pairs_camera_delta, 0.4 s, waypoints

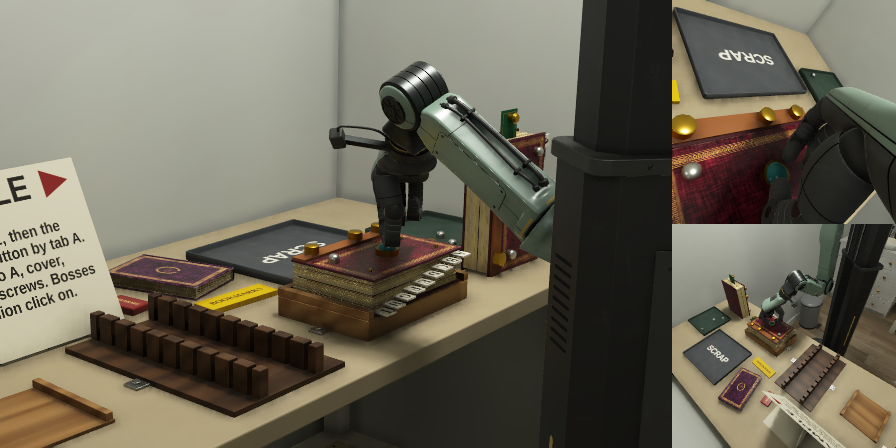R 76 27 1598, -1 97 26, -2 -26 97, 11, tips 22 34 129, 24 75 131, 8 53 89, -13 48 79. Base. Camera 535, 1 -97 -26

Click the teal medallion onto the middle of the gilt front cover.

position x=+0 y=+6 z=+1 grip=-9 thumb thumb_x=+0 thumb_y=+6 thumb_z=+0 index index_x=+1 index_y=-8 index_z=+0 middle middle_x=+0 middle_y=+0 middle_z=+0 ring ring_x=+0 ring_y=+0 ring_z=+0
